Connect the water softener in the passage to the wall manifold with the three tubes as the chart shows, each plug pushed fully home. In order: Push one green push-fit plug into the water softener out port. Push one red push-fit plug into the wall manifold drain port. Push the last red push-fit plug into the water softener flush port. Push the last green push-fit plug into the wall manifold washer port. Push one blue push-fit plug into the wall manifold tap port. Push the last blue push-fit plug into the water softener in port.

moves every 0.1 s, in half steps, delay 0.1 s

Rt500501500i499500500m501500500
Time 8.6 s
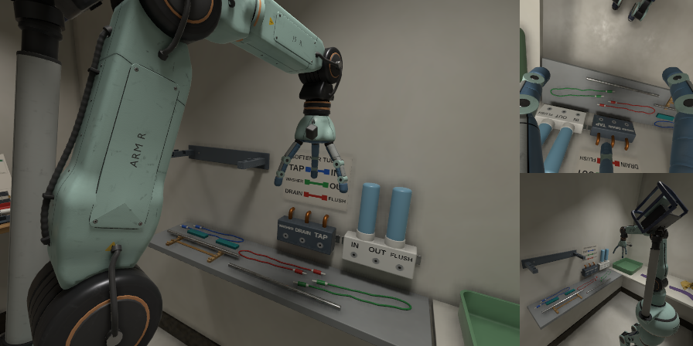C511 R530530398500600500431500573142t500418647i571541647m429541647e470463336

R501500494500494500500t500512500i490494500m510494500
R506502485502488500500
R513506472502478500500t500511499i491495499m509495499
R518508461502470500500t500507499i491495499m509495499
R519508457502464500500t500506500i490495500m510495500
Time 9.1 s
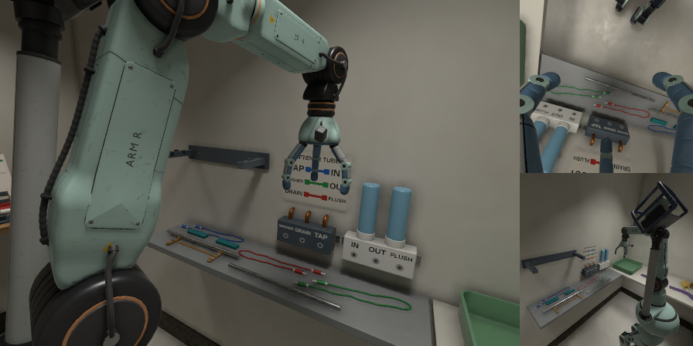C511 R532531393499600501423498563122t500431647i560535647m440534647e469463335

R520508455502464500500t500505500i490494500m510494500
R520508455501464502500t500506500i489494500m511494500
R520508455501464502500t500507500i490494500m510494500
R522508454501462502500t500508500i490494500m510494500
R522508456501462502500t500508500i490494500m510494500
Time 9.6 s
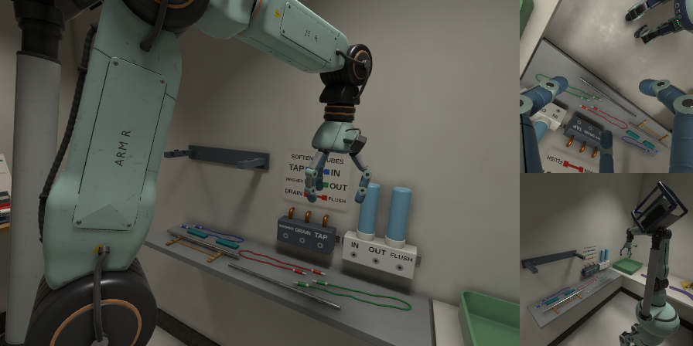C511 R538534381496600503406496533092t500441646i545526647m455526647e468462332

R518508461501468502500t500508500i490494500m510494500
R515506467502474500500t500509500i490494500m510494500
R508504477500482500500t500510500i490494500m510494500
R502502490t500512500i490494500m510494500
Rt500512500i489494500m511494500
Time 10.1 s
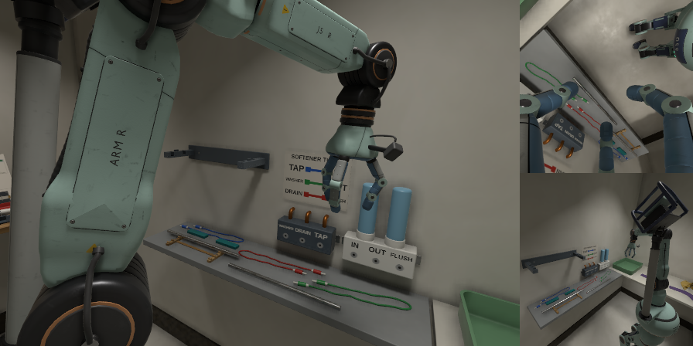C511 R541535373494600504401494509061t500455647i530518647m470518647e469462331

Rt500512500i490494500m510494500
Rt500512500i495497500m505497500
Rt500512500i496498500m504498500
R500508500t500503500i498499499m502499499e500508500
R500520500t500509496i485491493m515491493e500520500
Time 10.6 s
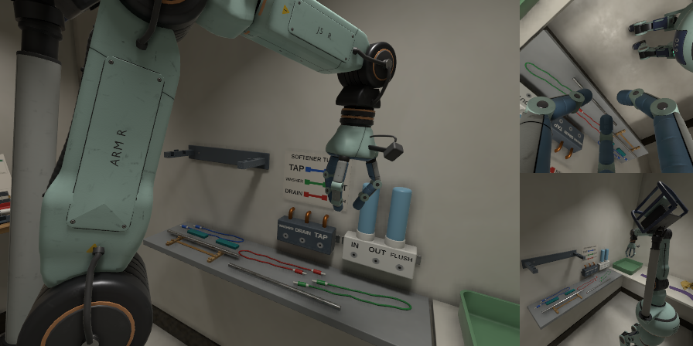C511 R541535373494600504401494509033t500473647i520512647m480512647e469462331

R498530500t500504500i499499500m501499500e500534500
R499536498t500511497i489494495m511494495e500542500
R500546500t500517493i483490489m517490489e500546500
R500552500t500499501i505503502m495503502e502544500
R500548500e502542500
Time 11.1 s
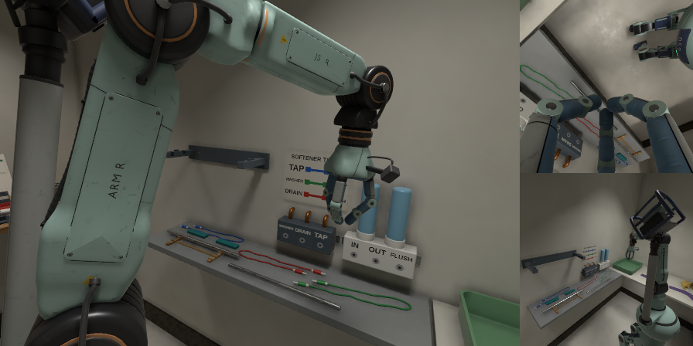C511 R541546373494600503401494509001t500488641i506502640m494502640e469471331

R502540500e500540500
R502538500t500496502e502540500
R500538500e500540500
R500538500e500540500
R500540502e501540502
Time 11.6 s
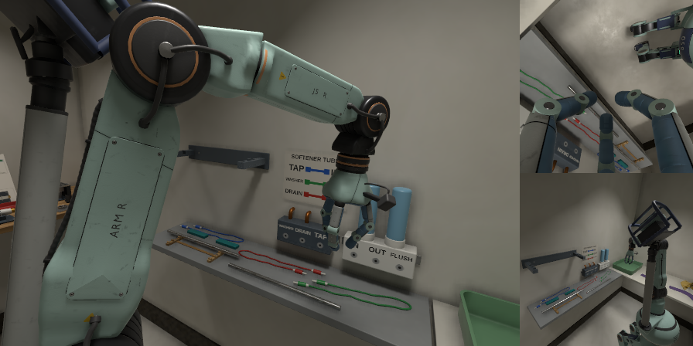C511 R541557373494600503401494509027t500478647i518510646m482510646e469482332

R501540502e501540502
R502540500e501540502
R500542500e501540502
R500542500e500540502
R500542500e501542502
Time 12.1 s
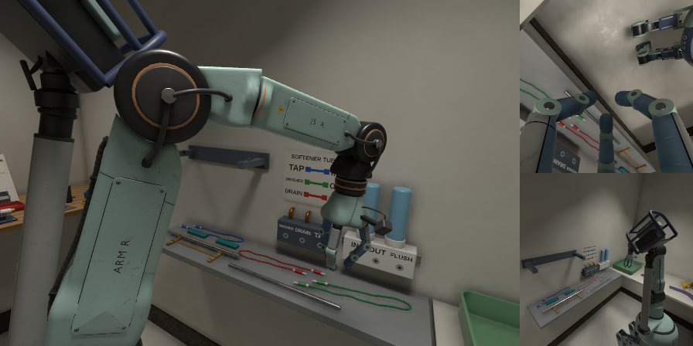C511 R541569373494600503401494509027t500478647i518511646m482511646e469493332

R500540500e499542504
R500542500e501544504
R500542500e501544504
R500542500e499544504
R500536500e497544503
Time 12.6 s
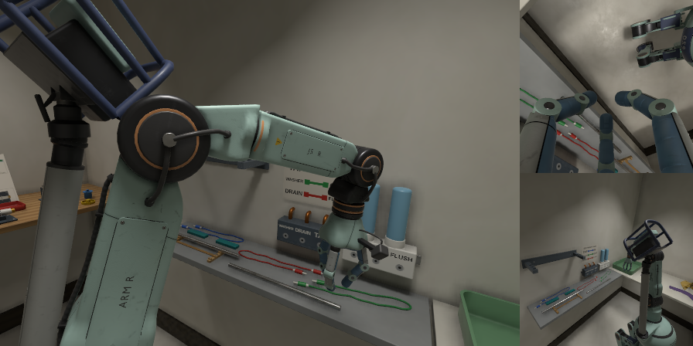C511 R542580373494600503401494509027t500478647i518511646m482511646e468505333

R500526500e495542503
R498518500e498530501
Re498514501
hold
hold
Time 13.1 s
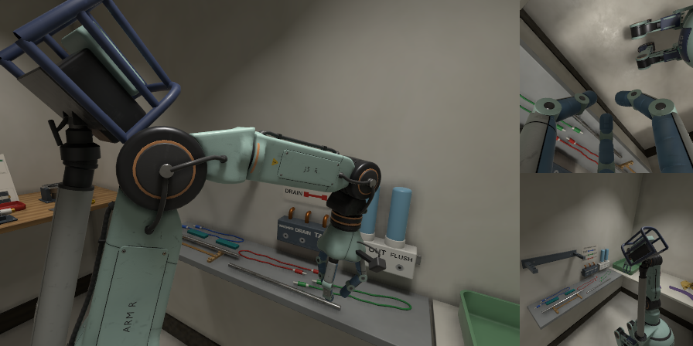C511 R541585373494600504401494509027t500478647i518511646m482511646e467514333

hold
B503503502
B507508506
B512514511
R500502502 B517520515
B521525519
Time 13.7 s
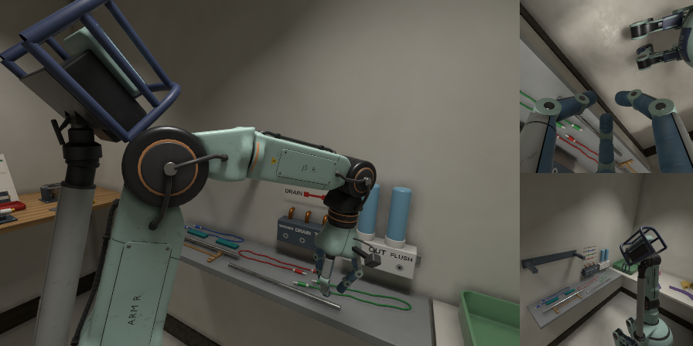C511 R540585378494600504400494508027t500478647i518511646m482511646e467513338

B524529522
B527531524
B529534526
B530536528
B530536527
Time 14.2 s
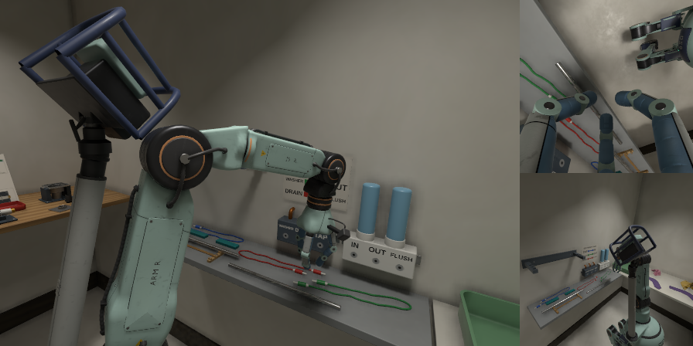C511 R534585406494600503400494499027t500478647i518511646m482511646e464513360

B530536527
B529534526
B527532524
B524529522
B521525519
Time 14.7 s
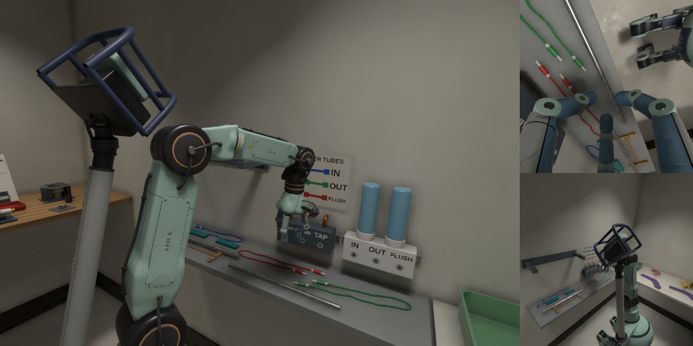C511 R523585439494600502401494489027t500478647i518511646m482511646e458513385

B517520516
B513514511
B508509507
hold
hold
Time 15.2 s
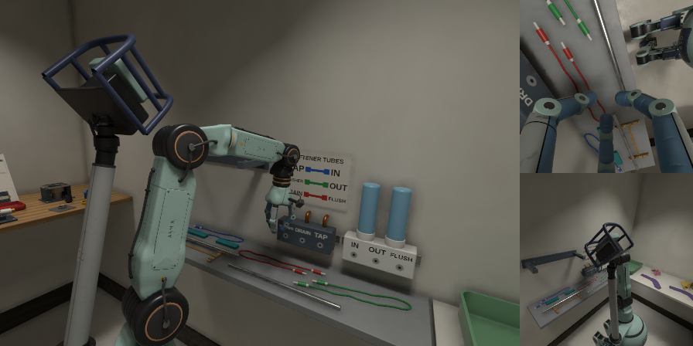C511 R516585455494600502401494484027t500478647i518511646m482511646e454513398

hold
hold
hold
hold
hold
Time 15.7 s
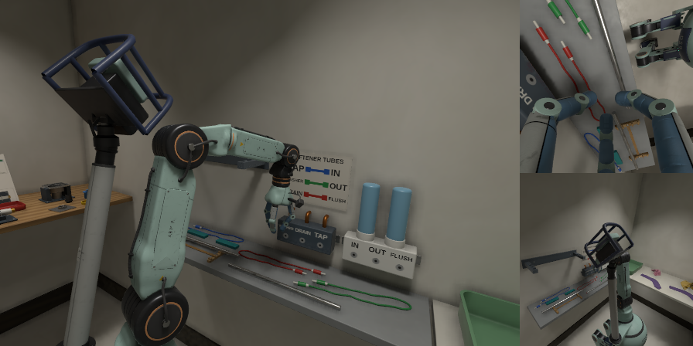C511 R516585455494600502401494484027t500478647i518511646m482511646e454513398

R516514494t500501500
R535528484500502500500
R555544477
R569554472500504500500
R574560469
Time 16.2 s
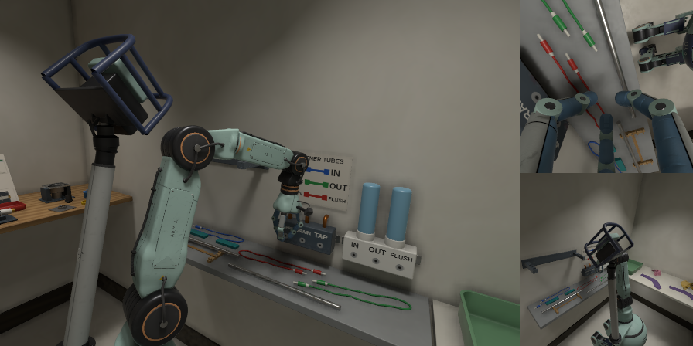C511 R524592451493600502401494485027t500479647i518511646m482511646e458515401

R576560468500504500500
R576560468
R574564469499504498500
R558568474499504498500
R544572480
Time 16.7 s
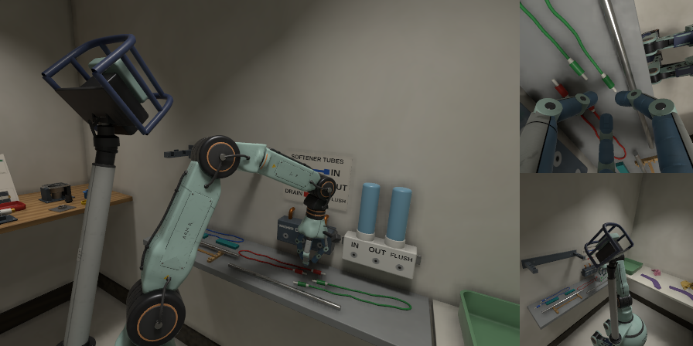C511 R544609443493600502401493489027t500479647i518511646m482511646e472520407

R528564489500502498500
R512552495
R502538499
R500526502
R500514502
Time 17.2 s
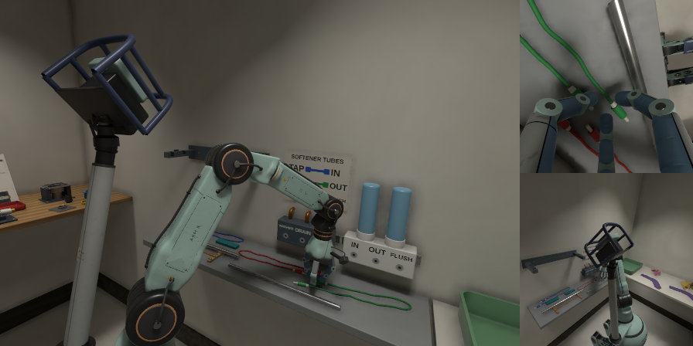C511 R549623441493600502401493490027t500479647i518511646m482511646e481524409

hold
hold
hold
R495506503504500501500t500503499i497499499m503499499
R490514508506500501500t500509496i489494495m511494495
R488516507508498502500t500504499i496498499m504498499
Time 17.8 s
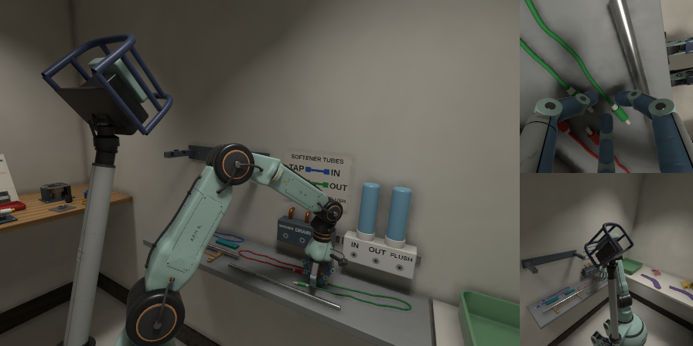C511 R549625441493600503401494490027t500479647i518511646m482511646e481525410

R490516508508498502500t500509496i489493494m511493494
R493516504t500499501i501500501m499500501
R497514503t500496502i505503503m495503503
R500510502
R500508500t500496502i505503503m495503503
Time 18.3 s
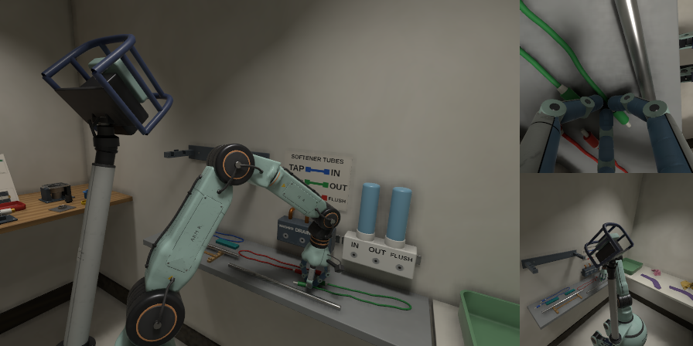C511 R547629443492599508401493489011t500485645i511506644m489506644e482525410

hold
Rt500497501
Rt500497502i502501501
Rt500496502
hold
Ri503501501
Rt500502502i497498501m505497500
Rt500503501
R498506501t500504501i496498500
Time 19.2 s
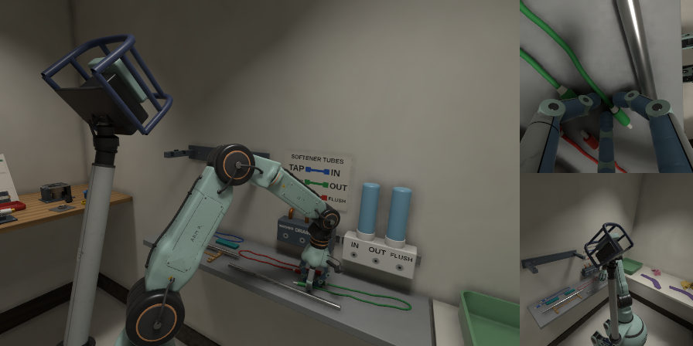C511 R547630443492599508401493489019t500483646i515509646m484509647e482525410

Rt500506500i495497500m505497500
R498506500t500505500i495497500m505497500
Rt500505500m505497500
Rt500506499i494496499m506497499
Rt500507499i498498499m507497499
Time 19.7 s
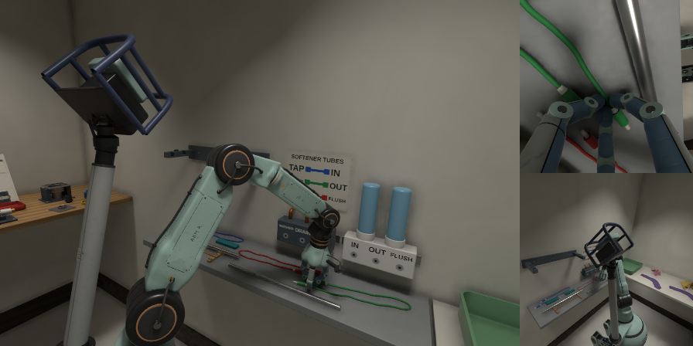C511 R547629443492599508401493489008t500489647i511507648m490505648e482525410

Rt500502499m508497499
hold
Rt500504498i496496498m505499497
Rt500509496i490493494m510496493
Rt500514493i484490490m516493489
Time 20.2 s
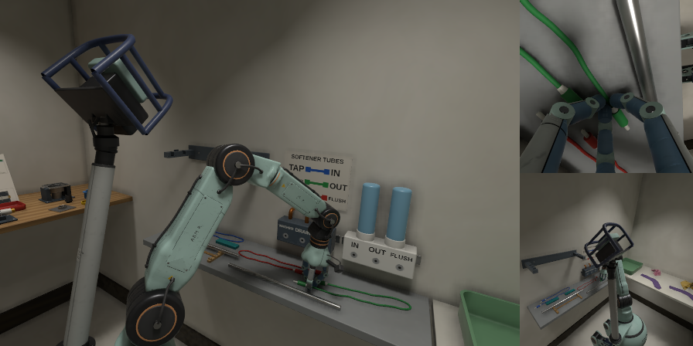C511 R547629443492599508401493489005t500490648i512507648m493502648e482525410

Rt500516492i480488488m520491487
Rm519492488
hold
hold
hold
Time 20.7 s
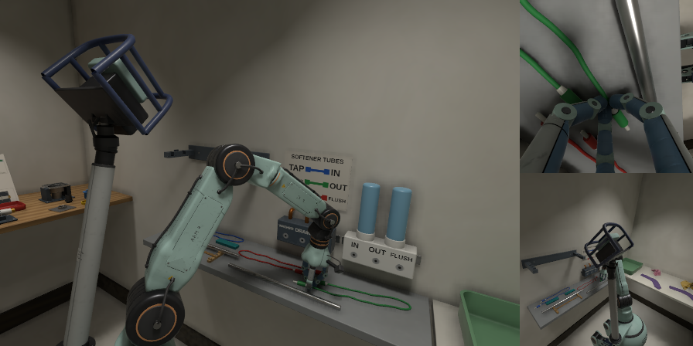C511 R547629443492599508401493489002t500492647i511507647m494501647e482525410

R500494500
R500478498t500522486i473483479m527487478
R503462497t500527481i467480472m533484471
R505452495t500522486i473483479m527487478
R505436495500502500500t500516491i480488487m520491486
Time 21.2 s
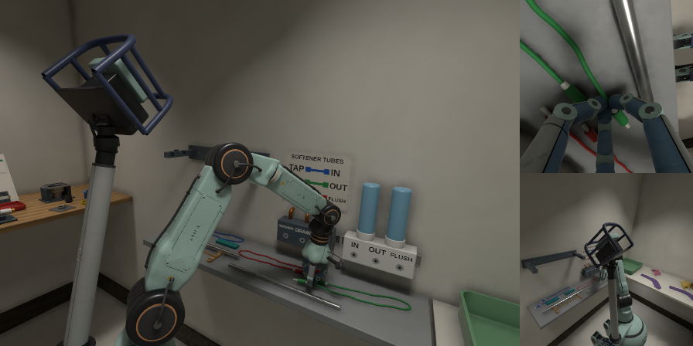C511 R547625443492599508401493489001t500493647i510507647m494501647e480524409

R506426493500508502500
R508440494500520500500m521491486
R510458492498530500500
R513470491498534500500
R517474492498536500500
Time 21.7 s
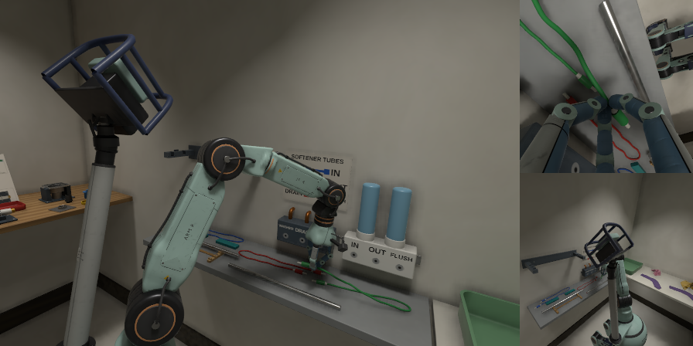C511 R549609441493599508400493503001t500493647i510507647m494501647e476521406

R519476490498536500500
R522480487498536500500
R526484486498536500500
R528488487498536500500
R529492485498536500500
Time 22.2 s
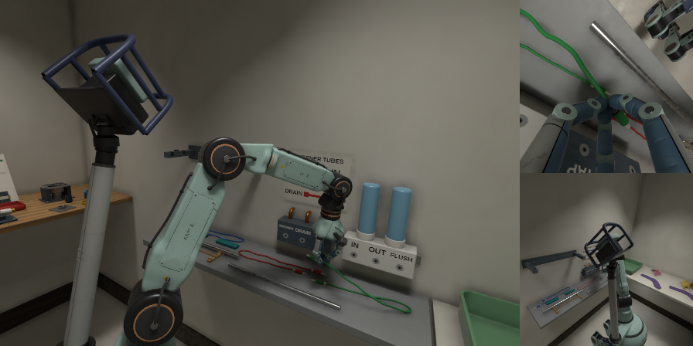C511 R554603438497600509407494536001t500493647i510506647m494501647e477521405

R529494483498536500500
R529496485498534500500
R531498485498536500500
R531500485498536500500
R529498485498534500500
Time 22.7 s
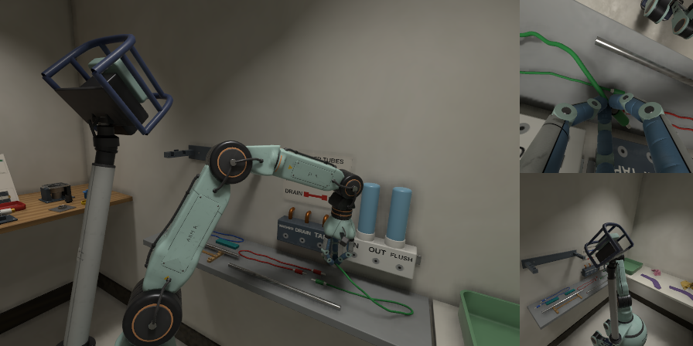C511 R563602434499600508424495565001t500493647i510506647m494501647e481523405

R531498485498536500500
R531498485498536500500
R529498485500536500500
R529498485500536500500
R531498485498536500500
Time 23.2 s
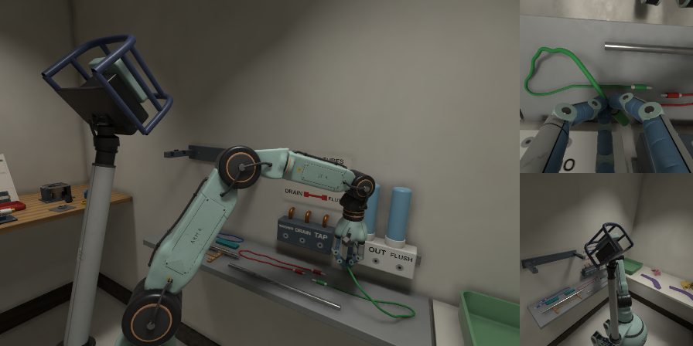C511 R571601430501600506450495587001t500493647i510506647m494501647e487526405

R531498485498536501500
R531498485498536501500
R531500483500536500500
R530500487500534500500
R530502489498536501500
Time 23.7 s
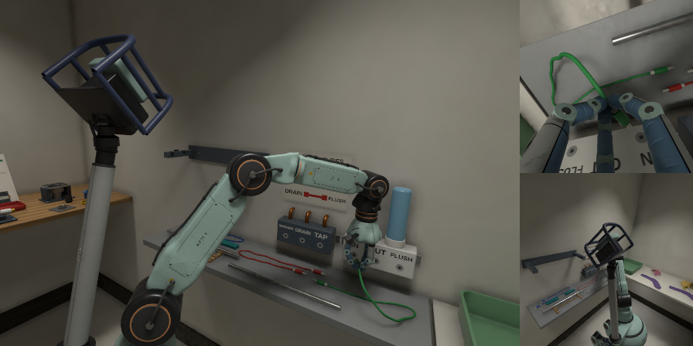C511 R579601425502600504482496598001t500493647i510506647m494501647e494530404

R530506495498534501500
R529510501500532500500
R522510504500526500500
R515510508500518500500
R512510511500512500500
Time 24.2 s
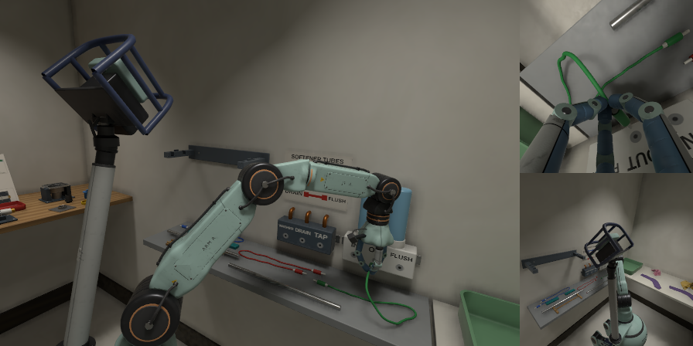C511 R587602424502600502513497599001t500493647i510506647m494501647e501535405

R512510511
R506508508
R501504502
hold
hold
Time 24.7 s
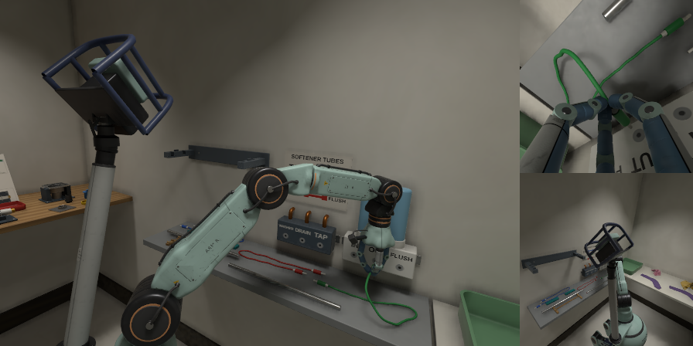C511 R589605426502600502518497598001t500493647i510506647m494501647e503538406

hold
hold
hold
hold
hold
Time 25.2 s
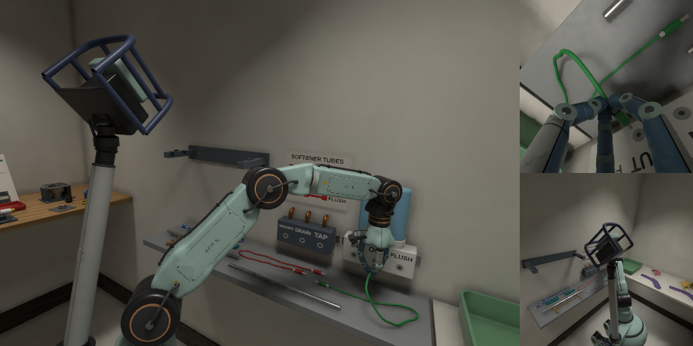C511 R589604426502600502518497598001t500493647i510506647m494501647e503538406

hold
hold
hold
hold
hold
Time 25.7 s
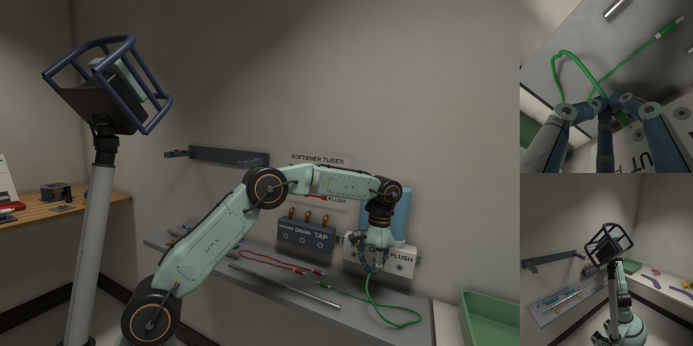C511 R589604426502600502518497598001t500493647i510506647m494501647e503538406

hold
hold
hold
hold
hold
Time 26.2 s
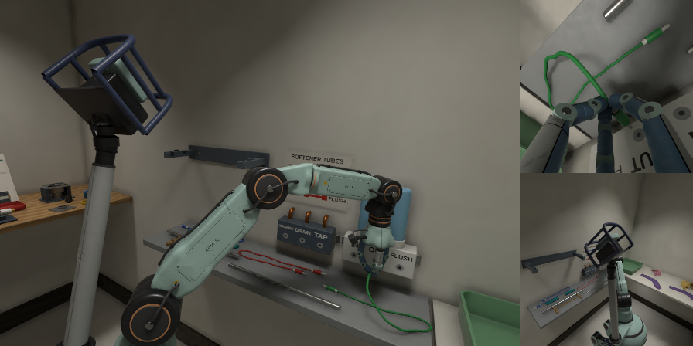C511 R589604426502600502518497598001t500493647i510506647m494501647e503538406

hold
hold
R505500505502498499500
R510500511505496497500
R509502513505496497500
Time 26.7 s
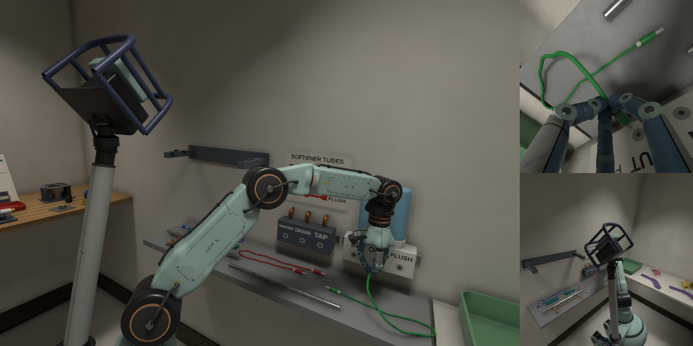C511 R589604427502600503517497598001t500493647i510506647m494501647e503538406

R508502510504496499500
R506500508504496499500
R505500505502496499500
hold
hold
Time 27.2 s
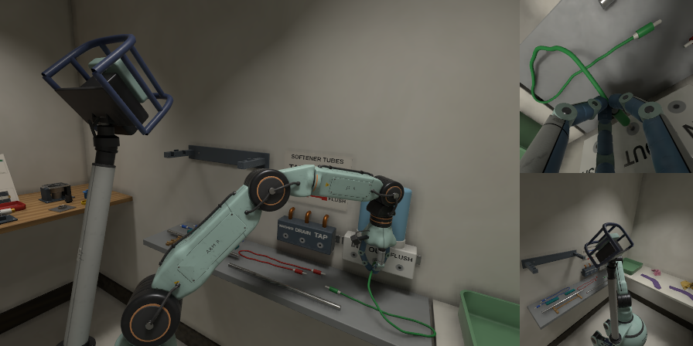C511 R591605429504600507513493599001t500493647i510506647m494501647e505539406

hold
R500500502
hold
R501500502
R503500505
R504500507
R504500507
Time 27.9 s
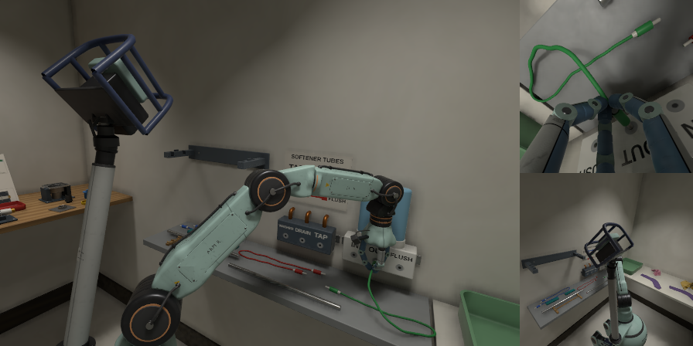C511 R592605430504600507513493599001t500493647i510506647m494501647e505539406

hold
hold
hold
R503498505
R506498510
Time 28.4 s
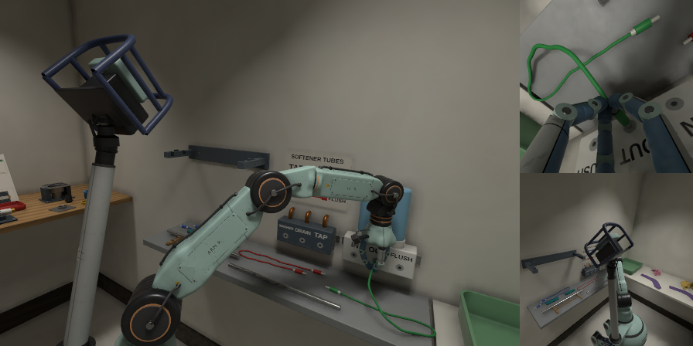C511 R592605431504600507513493599001t500493647i510506647m494501647e506540406

R507498514
R510498517t500519489i476486483m524489482
R512500519t500522486i472485479m528487478
R512500519t500525483i469483475m531485474
R511498521t500528480i466482471m534484469
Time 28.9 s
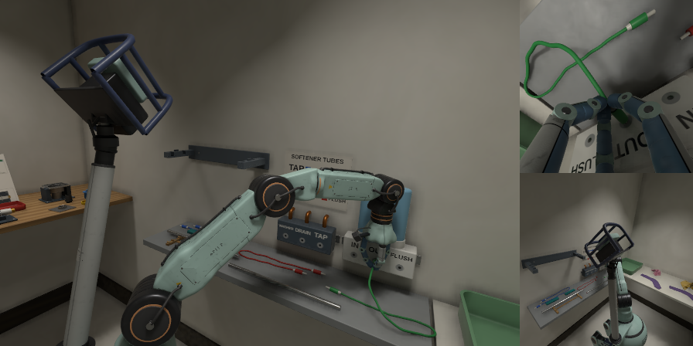C511 R594604434503600506513493599001t500492647i510504647m494500647e508543407

R513500522502500499500t500531477i464482467m536484465
R513500522t500528481i468485473m532487472
R511500521t500525484i472489479m528490478
Rt500522487i477493484m524493483
Rt500518490i481496489m519496488
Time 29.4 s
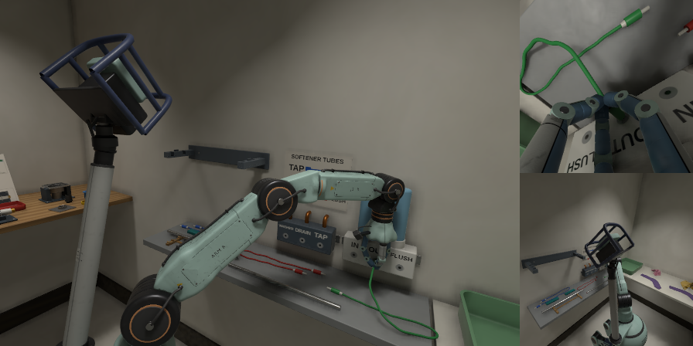C511 R595604435503600506513493599003t500489648i511498646m494496646e510546408

R502502507t500515493i486500493m513499493
R497502497t500511495i490503496m509502496
R494500492
R492500490m509500496
R494500492t500510495i488500495m510498495
